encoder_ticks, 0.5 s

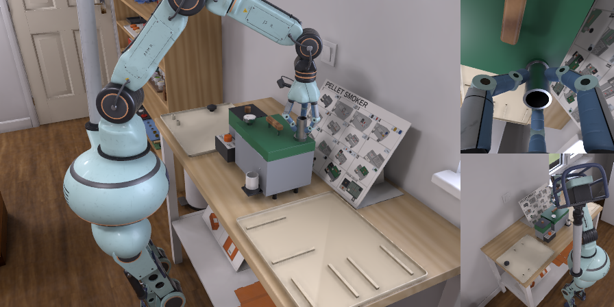R joints 29 27 87 2 62 -18, 477 -260 232, 0 0 -100, 98 -20 0, 25, tips 0 -20 146, 18 9 146, -18 11 146. Torso joints 321. Base. Camera -185 -1200 786, 36 79 -50, 91 -41 -1
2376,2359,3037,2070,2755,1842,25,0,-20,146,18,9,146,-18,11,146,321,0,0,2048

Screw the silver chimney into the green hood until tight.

2378,2361,3035,2072,2757,2567,10,0,-1,136,-11,-4,129,7,-5,130,321,0,0,2048
